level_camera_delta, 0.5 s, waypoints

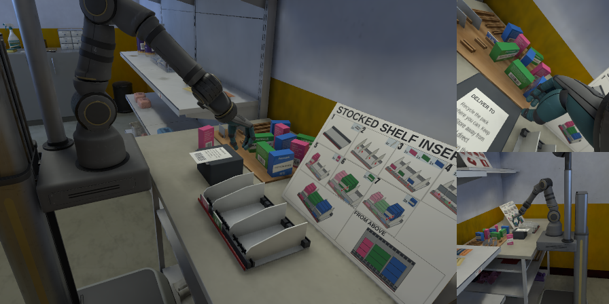R 46 381 819, 2 100 1, 92 -2 40, 14, tips 13 26 104, 17 53 105, 4 52 105. Base. Camera 495, 1 44 90, 100 -3 0

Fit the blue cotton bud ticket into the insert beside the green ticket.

R552509715499497502501t500500500i500501500m500501500 B500500500
